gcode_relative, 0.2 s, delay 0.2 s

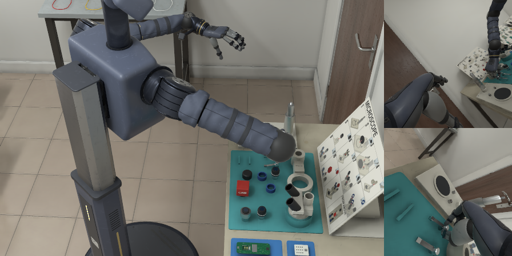R 514 -264 812, 24 -25 -94, 72 70 0, 2, tips 15 34 124, 16 57 125, 6 44 67, -10 41 60, -21 40 54. L 629 108 1030, 22 -61 -76, -19 74 -65, 96, tips 15 12 123, 21 -106 124, 4 -106 125, -13 -107 122, -28 -104 102. Base. Camera -678 -1184 2255, 48 57 -66, 75 -66 -3

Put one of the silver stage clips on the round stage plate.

T1 G91 G1 X10.0 Y12.2 Z26.6 A0.0 B0.0 C0.0 S0.0
